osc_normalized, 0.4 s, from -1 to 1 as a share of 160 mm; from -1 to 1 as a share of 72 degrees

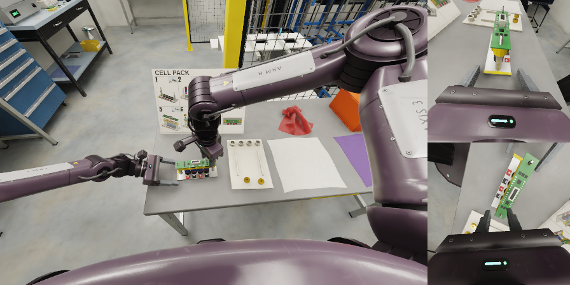R 430 -15 126, 0 0 -100, 86 51 0, 36. L 443 120 19, 1 -89 -46, -100 -1 0, 84. Base. Head -6 53. Camera 130 -5 624, 60 -6 -80, -10 -100 0

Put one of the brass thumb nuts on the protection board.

[-0.054, -0.157, -0.024, -0.001, 0.000, 0.218, 0.35, 0.000, 0.000, 0.000, 0.000, 0.000, 0.000, -0.53, 0.000, 0.000, 0.000, 0.000, 0.000]
